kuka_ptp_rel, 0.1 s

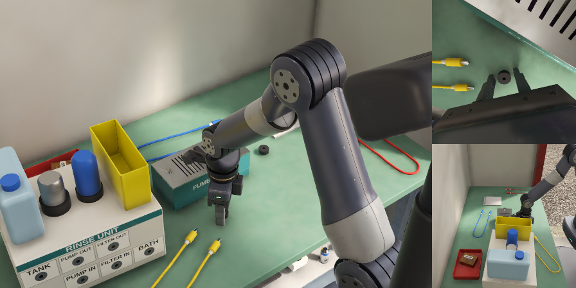R joints 2 38 99 0 43 -40, 468 -13 14, -1 0 -100, 61 -79 -1, 42. Torso joints 424. Base. Camera -229 624 1037, 57 -50 -65, -67 -75 0

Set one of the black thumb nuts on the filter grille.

PTP_REL {A1 0.21, A2 0.02, A3 0.18, A4 0.35, A5 -0.37, A6 -0.47}
GRIP(2.5)
